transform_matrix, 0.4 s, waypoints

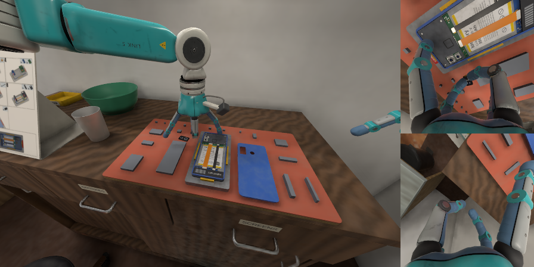R 401 -298 146, 1 0 -100, 100 2 1, 12, tips 0 -13 123, 96 0 108, 0 12 123, -96 0 109. L 466 107 53, -1 0 -100, -94 -33 1, 6, tips 0 9 111, 77 0 121, 0 -10 111, -83 0 119. Base. Camera 161 19 292, 78 18 -60, 22 -98 0
right matrix: -0.018 1.000 0.012 0.401 1.000 0.018 0.002 -0.298 0.002 0.012 -1.000 0.146; gripper: 0.012; thumb: 0.000 -0.013 0.123; index: 0.096 0.000 0.108; middle: 0.000 0.012 0.123; ring: -0.096 0.000 0.109
left matrix: 0.333 -0.943 -0.008 0.466 -0.943 -0.333 0.000 0.107 -0.003 0.008 -1.000 0.053; gripper: 0.006; thumb: 0.000 0.009 0.111; index: 0.077 0.000 0.121; middle: 0.000 -0.010 0.111; ring: -0.083 0.000 0.119
base: 0.000 0.000 0.000

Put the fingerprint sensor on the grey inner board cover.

right matrix: -0.018 1.000 0.012 0.401 1.000 0.018 0.003 -0.298 0.003 0.012 -1.000 0.146; index: 0.097 0.000 0.108; middle: 0.000 0.013 0.123; ring: -0.096 0.000 0.110
left matrix: 0.034 -0.999 -0.002 0.470 -0.999 -0.034 0.001 0.048 -0.001 0.002 -1.000 0.043; gripper: 0.000; thumb: 0.000 0.004 0.107; index: 0.075 0.000 0.121; middle: 0.000 -0.001 0.105; ring: -0.083 0.000 0.118
